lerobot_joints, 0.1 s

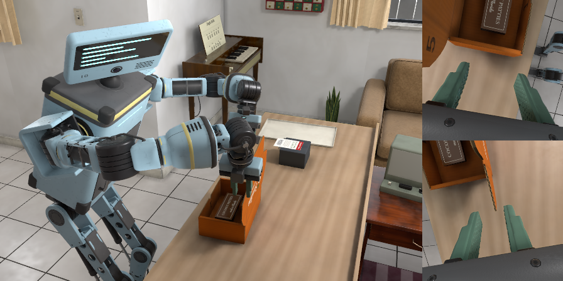R joints 130 30 -101 65 115 -88 -56, 609 -198 244, -1 21 -98, 100 2 -1, 29. L joints 103 42 -67 98 99 -87 -35, 514 145 194, 0 -42 -91, -100 1 0, 58. Torso joints 444. Base. Camera 858 -1157 935, -29 83 -47, 95 32 -2
{"right_j1.pos": 129.9, "right_j2.pos": 29.7, "right_j3.pos": -101.2, "right_j4.pos": 65.1, "right_j5.pos": 115.0, "right_j6.pos": -88.1, "right_j7.pos": -56.4, "right_grip.pos": 26, "left_j1.pos": 102.7, "left_j2.pos": 41.6, "left_j3.pos": -67.5, "left_j4.pos": 97.6, "left_j5.pos": 99.2, "left_j6.pos": -86.8, "left_j7.pos": -34.9, "left_grip.pos": 53, "t1.pos": 443.9, "forward.pos": 0.0, "left.pos": 0.0, "turn_left.pos": 0.0}

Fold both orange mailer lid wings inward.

{"right_j1.pos": 129.8, "right_j2.pos": 29.6, "right_j3.pos": -101.2, "right_j4.pos": 65.0, "right_j5.pos": 115.0, "right_j6.pos": -88.0, "right_j7.pos": -56.4, "right_grip.pos": 26, "left_j1.pos": 99.8, "left_j2.pos": 46.0, "left_j3.pos": -63.2, "left_j4.pos": 92.1, "left_j5.pos": 105.3, "left_j6.pos": -85.2, "left_j7.pos": -44.8, "left_grip.pos": 50, "t1.pos": 444.1, "forward.pos": 0.0, "left.pos": 0.2, "turn_left.pos": 0.0}
